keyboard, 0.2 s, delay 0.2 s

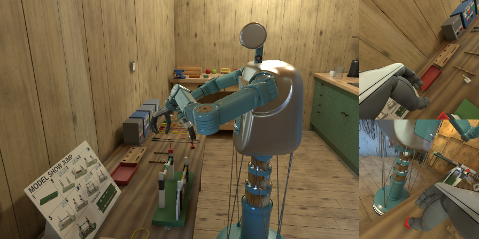R 77 640 1662, 30 95 5, 20 -1 -98, 36, tips 15 21 124, 21 71 125, 4 72 125. L -93 451 1253, 1 100 -2, 95 -1 -31, 33, tips 15 -23 124, 21 -71 125, 4 -71 125. Base. Camera 725, 0 30 95, 100 1 0

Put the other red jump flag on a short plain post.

R> f1 s1 x1 thumb 0 -3 1 index 0 3 1 middle 1 1 0 L> a22 f5 w13 e3 x1
